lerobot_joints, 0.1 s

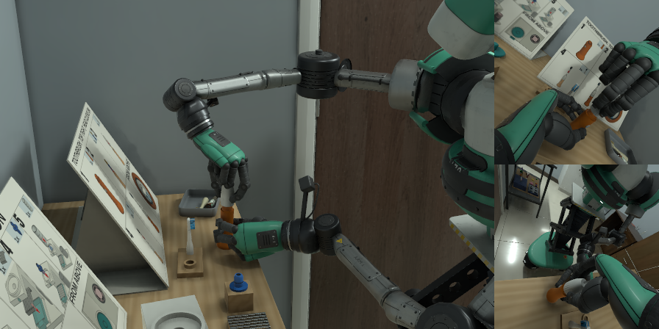R joints 102 37 -96 67 125 -105 -118, 512 -203 122, 3 -1 -100, -87 49 -3, 20, tips 16 28 124, 24 63 125, 6 62 125, -10 43 56, -22 42 51. L joints 37 5 -69 92 -43 -52 156, 513 -197 54, 50 -84 -21, -86 -52 1, 20, tips 15 -27 124, 26 -62 125, 5 -62 125, -10 -43 56, -22 -42 51. Torso joints 223. Base. Camera 536 848 562, -6 -94 -34, -100 6 -1
{"right_j1.pos": 102.1, "right_j2.pos": 37.1, "right_j3.pos": -95.9, "right_j4.pos": 66.6, "right_j5.pos": 124.8, "right_j6.pos": -105.1, "right_j7.pos": -118.0, "right_grip.pos": 21, "right_thumb_x.pos": 15.8, "right_thumb_y.pos": 27.8, "right_thumb_z.pos": 124.2, "right_index_x.pos": 23.7, "right_index_y.pos": 62.5, "right_index_z.pos": 125.2, "right_middle_x.pos": 6.4, "right_middle_y.pos": 62.4, "right_middle_z.pos": 125.4, "right_ring_x.pos": -9.8, "right_ring_y.pos": 42.6, "right_ring_z.pos": 55.8, "right_little_x.pos": -22.0, "right_little_y.pos": 42.2, "right_little_z.pos": 50.9, "left_j1.pos": 37.0, "left_j2.pos": 5.2, "left_j3.pos": -69.5, "left_j4.pos": 92.2, "left_j5.pos": -42.9, "left_j6.pos": -51.8, "left_j7.pos": 155.6, "left_grip.pos": 21, "left_thumb_x.pos": 15.4, "left_thumb_y.pos": -27.2, "left_thumb_z.pos": 123.9, "left_index_x.pos": 25.6, "left_index_y.pos": -61.8, "left_index_z.pos": 125.3, "left_middle_x.pos": 4.6, "left_middle_y.pos": -62.5, "left_middle_z.pos": 125.3, "left_ring_x.pos": -9.9, "left_ring_y.pos": -43.1, "left_ring_z.pos": 56.2, "left_little_x.pos": -21.9, "left_little_y.pos": -41.9, "left_little_z.pos": 50.5, "t1.pos": 222.9, "forward.pos": 0.0, "left.pos": 0.0, "turn_left.pos": 0.0}

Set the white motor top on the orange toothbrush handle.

{"right_j1.pos": 101.5, "right_j2.pos": 37.1, "right_j3.pos": -95.9, "right_j4.pos": 66.5, "right_j5.pos": 124.4, "right_j6.pos": -104.6, "right_j7.pos": -118.4, "right_grip.pos": 4, "right_thumb_x.pos": 17.0, "right_thumb_y.pos": 39.3, "right_thumb_z.pos": 121.3, "right_index_x.pos": 22.3, "right_index_y.pos": 56.2, "right_index_z.pos": 123.3, "right_middle_x.pos": 6.2, "right_middle_y.pos": 56.6, "right_middle_z.pos": 123.3, "right_ring_x.pos": -9.9, "right_ring_y.pos": 42.5, "right_ring_z.pos": 55.9, "right_little_x.pos": -21.4, "right_little_y.pos": 41.4, "right_little_z.pos": 51.6, "left_j1.pos": 37.0, "left_j2.pos": 5.2, "left_j3.pos": -69.5, "left_j4.pos": 91.9, "left_j5.pos": -43.2, "left_j6.pos": -51.7, "left_j7.pos": 155.9, "left_grip.pos": 6, "left_thumb_x.pos": 15.5, "left_thumb_y.pos": -66.3, "left_thumb_z.pos": 105.9, "left_index_x.pos": 21.0, "left_index_y.pos": -42.2, "left_index_z.pos": 117.3, "left_middle_x.pos": 4.7, "left_middle_y.pos": -42.5, "left_middle_z.pos": 116.3, "left_ring_x.pos": -10.0, "left_ring_y.pos": -43.3, "left_ring_z.pos": 56.1, "left_little_x.pos": -21.5, "left_little_y.pos": -41.9, "left_little_z.pos": 50.4, "t1.pos": 222.8, "forward.pos": -0.1, "left.pos": -0.1, "turn_left.pos": 0.0}
